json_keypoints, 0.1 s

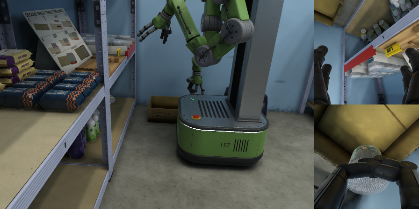R 96 -449 162, 0 -1 -100, 67 -75 1, 0, tips 18 27 96, 18 -3 118, -18 48 147, -18 -48 147. L 392 -85 610, 46 -43 -78, 79 59 14, 126, tips 18 74 147, 18 -74 147, -18 -74 147, -18 74 147. Base. Camera 297 1319 817, 4 -92 -39, -100 -5 3
{"right": {"points": [95.3, -448.6, 282.4, 89.1, -441.9, 162.3, 102.5, -456.8, 162.4], "thumb": [18.4, 27.3, 95.5], "index": [18.4, -3.4, 118.0], "middle": [-18.4, 47.6, 146.9], "ring": [-18.4, -47.9, 146.6]}, "left": {"points": [337.3, -32.7, 703.6, 450.0, -41.4, 620.2, 333.9, -128.0, 600.5], "thumb": [18.4, 74.0, 146.5], "index": [18.4, -74.1, 146.7], "middle": [-18.4, -74.0, 146.9], "ring": [-18.4, 73.5, 147.1]}, "base": [0.0, 0.0, 0.000]}

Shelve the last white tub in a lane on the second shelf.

{"right": {"points": [116.5, -448.4, 343.7, 110.1, -442.5, 223.6, 124.6, -456.2, 223.8], "thumb": [18.4, 28.9, 100.5], "index": [18.4, -11.5, 110.0], "middle": [-18.4, 31.7, 145.9], "ring": [-18.4, -32.0, 145.7]}, "left": {"points": [337.2, -32.6, 703.7, 449.9, -41.4, 620.3, 333.8, -127.9, 600.5], "index": [18.4, -73.8, 146.8], "middle": [-18.4, -73.4, 146.9], "ring": [-18.4, 74.4, 147.2]}, "base": [0.1, 0.0, 0.000]}
